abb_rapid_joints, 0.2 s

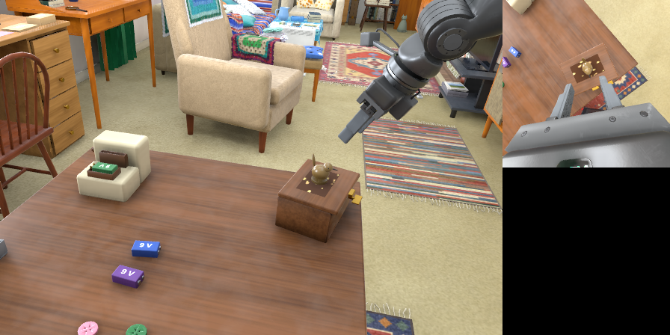R joints -44 -33 -112 115 -57 32 36, 138 -577 212, 16 -46 -88, -95 -32 0, 50. Camera 677 -123 511, -50 -71 -50, -84 55 5
MoveAbsJ [-43.8,-32.7,-112.0,115.5,-56.7,31.7,36.2], vmax, fine, tool0;
g_MoveTo 49.7;

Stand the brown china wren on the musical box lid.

MoveAbsJ [-41.8,-32.3,-109.7,115.4,-54.7,32.9,34.4], vmax, fine, tool0;
